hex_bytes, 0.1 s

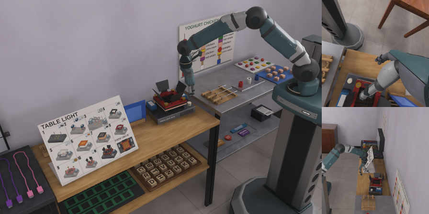R 131 786 1431, -1 81 58, 14 57 -81, 96, tips 15 -11 123, 24 105 124, 6 105 126. Base. Camera 1033, -2 54 84, 100 3 0

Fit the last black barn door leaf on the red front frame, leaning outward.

91181E7978108A1975000800800800800800800800800800800800800
